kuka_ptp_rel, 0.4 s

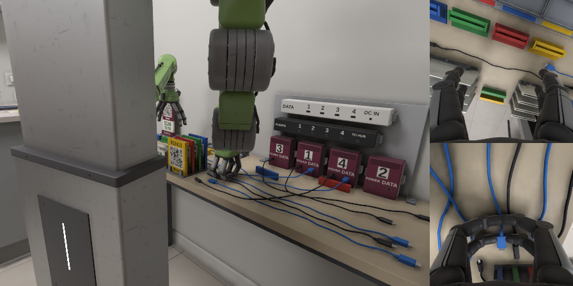R joints -26 -22 46 74 141 119 1, 391 -39 -2, 0 2 -100, -97 25 0, 0, tips 18 -4 128, 18 5 129, -18 14 130, -18 -14 130. L joints 17 42 -19 97 74 -164 148, 559 342 143, 2 1 -100, 1 -100 -1, 126, tips 18 74 147, 18 -74 147, -18 -74 147, -18 74 147. Torso joints 737. Base. Camera -404 -408 367, 85 45 -26, 47 -88 2

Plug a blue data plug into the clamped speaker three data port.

R: PTP_REL {A1 0.27, A2 -1.03, A3 2.33, A4 0.82, A5 -1.94, A6 3.37, A7 -1.16}
R: SET_thumb({thumb_x -0.2, thumb_y -0.3, thumb_z 1.3})
R: SET_index({index_x 0.0, index_y 0.3, index_z 1.5})
L: PTP_REL {A1 0.01, A2 -0.04, A3 -0.01, A4 0.07, A5 0.06, A6 -0.06, A7 0.04}
